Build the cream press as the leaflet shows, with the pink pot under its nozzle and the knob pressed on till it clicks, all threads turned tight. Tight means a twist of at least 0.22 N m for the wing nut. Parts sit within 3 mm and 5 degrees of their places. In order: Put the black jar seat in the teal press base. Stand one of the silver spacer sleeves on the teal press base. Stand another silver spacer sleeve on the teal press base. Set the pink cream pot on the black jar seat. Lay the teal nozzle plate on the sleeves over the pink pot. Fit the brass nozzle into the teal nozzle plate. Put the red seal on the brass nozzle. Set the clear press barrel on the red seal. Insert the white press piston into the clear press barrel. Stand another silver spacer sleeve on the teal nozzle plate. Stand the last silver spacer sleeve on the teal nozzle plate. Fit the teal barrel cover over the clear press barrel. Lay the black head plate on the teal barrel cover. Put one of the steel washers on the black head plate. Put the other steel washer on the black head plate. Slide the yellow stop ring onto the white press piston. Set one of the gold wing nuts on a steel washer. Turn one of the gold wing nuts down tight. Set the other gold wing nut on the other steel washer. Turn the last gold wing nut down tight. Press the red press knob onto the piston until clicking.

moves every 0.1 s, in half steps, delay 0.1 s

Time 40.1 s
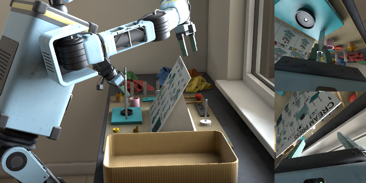C516 R555584695523597488545500589110e515545630 L484637712550581531447500585018e430567763

L499502501
hold
hold
L500500500500500500500
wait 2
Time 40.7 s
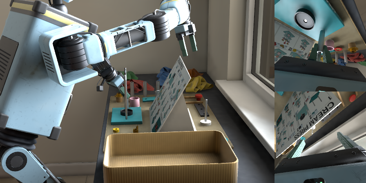C516 R555584695523597488545500589110e515545630 L484637712550581531447500585018e429567763

hold
L500500500500500500513
hold
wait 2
L499496499
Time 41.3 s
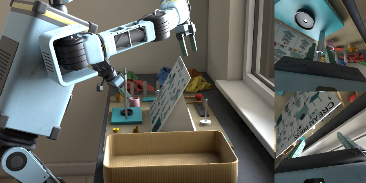C516 R555584695523597488545500590110e515545630 L484637712550581531447500585031e429567763

L492490497
L483478494501500501500
L475462491
L466456500
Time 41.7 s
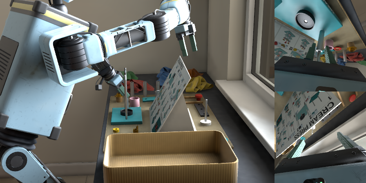C516 R555584695523597488545500590110e515545630 L481633711550581532447499585031e429564763

L463462525
L464476552
L469490577499500501500
L479500593
